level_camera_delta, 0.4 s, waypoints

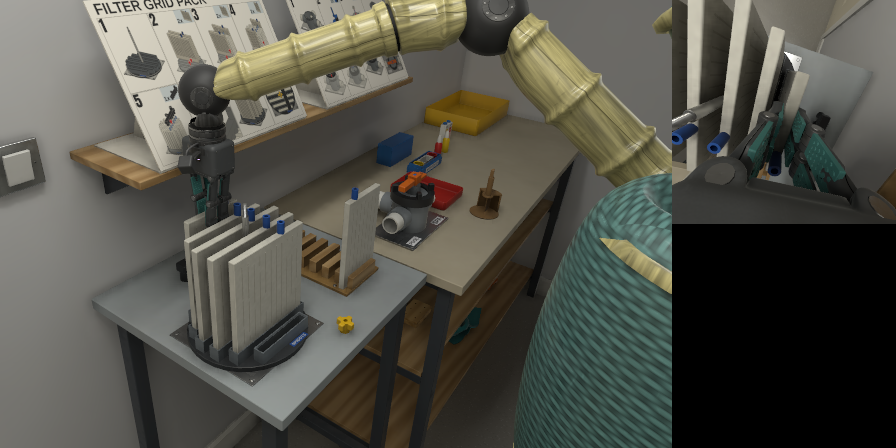R -207 492 889, -1 100 0, -82 -1 57, 13. Camera 734, 3 49 87, 100 -6 0

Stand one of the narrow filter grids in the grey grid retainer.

R500511500500500500487
